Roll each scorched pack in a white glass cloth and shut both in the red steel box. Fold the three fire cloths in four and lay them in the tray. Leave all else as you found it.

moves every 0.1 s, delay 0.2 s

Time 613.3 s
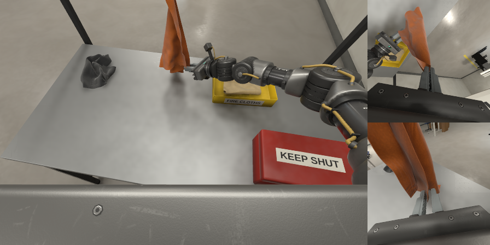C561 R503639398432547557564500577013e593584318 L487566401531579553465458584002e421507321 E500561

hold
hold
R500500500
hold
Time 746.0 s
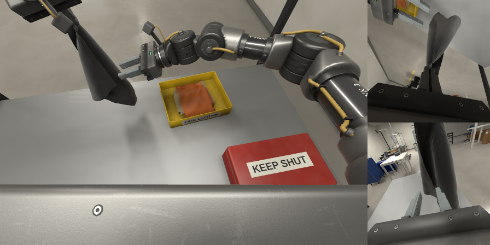C561 R449596347406531489489500599036e573568328 L430562354489582556409515461003e387485290 E500561

hold
R500500500
hold
hold
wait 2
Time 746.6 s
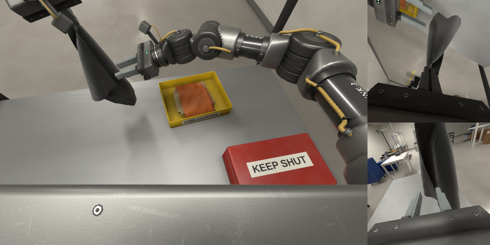C561 R447596347406531489488500599036e571567328 L430562354489582556409515461003e387485290 E500561

R498499500
R495498499
R491498499
R488498498
R486498498
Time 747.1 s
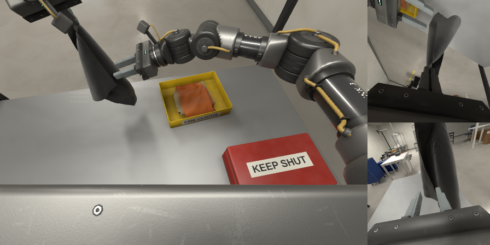C561 R445595347406531489488500599036e569567328 L430562354489582556409514461003e387485290 E500561

R486498498
R487499499
R487500498e488498500
R488502498500499501500e488499500
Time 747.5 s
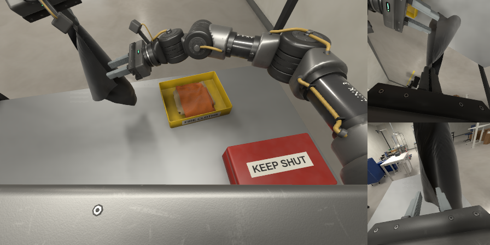C561 R441595346406531489488500599036e566567329 L430562354489582556409515461003e387485290 E500561

R488504498
R491505498500499501500
R494507499500499501500
R497509500500499501500
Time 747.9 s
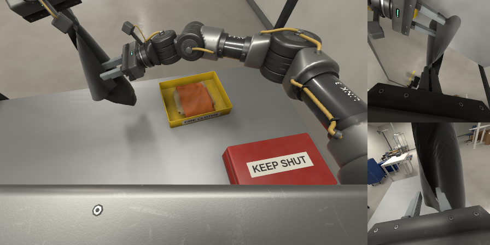C561 R436596345405530487487500599036e560567328 L430562354489582556409515461003e387485290 E500561

R499511500500498501500
R501513501500498501500
R501515501500498501500
R501516501500499501500
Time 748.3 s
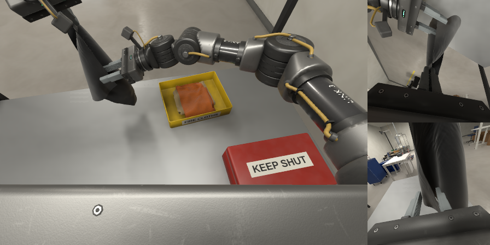C561 R435600346405529485485500599036e558570328 L430561354489582556409515461003e387485290 E500561

R501515500500499501500
R501514500500499501500
R501513500500499501500
R501513500500499501500
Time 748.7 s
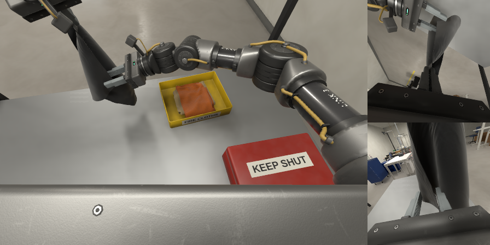C561 R435606346405527484483500599036e557574327 L430562354489582556409515461003e387485290 E500561

R502512500
R502511501
R502510501500499501500
R501508500
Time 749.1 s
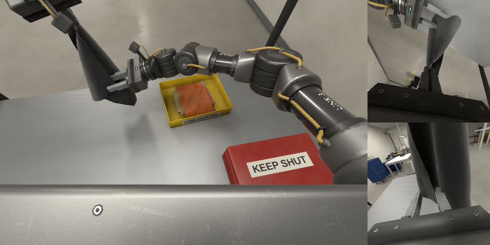C561 R436610346405526483482500598036e556576326 L430562354489582556409515461003e387485290 E500561

R500505499
R500502500
hold
hold
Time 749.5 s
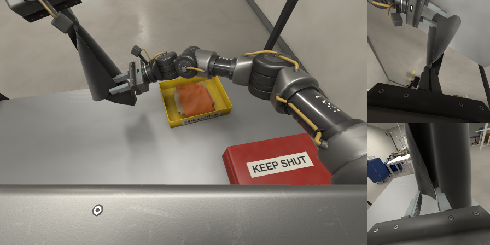C561 R436613346405526482481500598036e556579325 L430562354489582556409515461003e387485290 E500561

hold
R500500501
R500500502
R500499503500499500500
R499499504
R499499505500499500500
